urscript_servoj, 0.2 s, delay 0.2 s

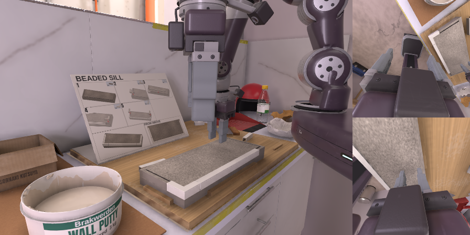R joints 18 9 33 122 -20 19 -40, 306 -293 92, -5 -10 -99, 66 -75 4, 32. L joints -17 14 3 108 0 55 17, 406 83 256, 0 0 -100, 0 -100 0, 94. Torso joints 740. Base. Camera 440 421 312, 0 -98 -22, -100 0 1
servoj([0.3087, 0.1556, 0.5714, 2.1211, -0.3514, 0.3248, -0.6953]) # right
rq_move(168) # right
servoj([-0.2966, 0.2446, 0.0567, 1.8796, 0.0013, 0.9613, 0.2958]) # left
rq_move(0) # left
set_torso([0.740])
set_base([0.000, 0.000, 0.0000])

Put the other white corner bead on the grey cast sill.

servoj([0.6670, 0.2918, 0.4491, 2.0652, -0.1292, 0.2390, -1.1863]) # right
rq_move(151) # right
servoj([-0.2974, 0.2450, 0.0565, 1.8791, -0.0001, 0.9620, 0.2975]) # left
set_base([0.000, 0.000, 0.0003])
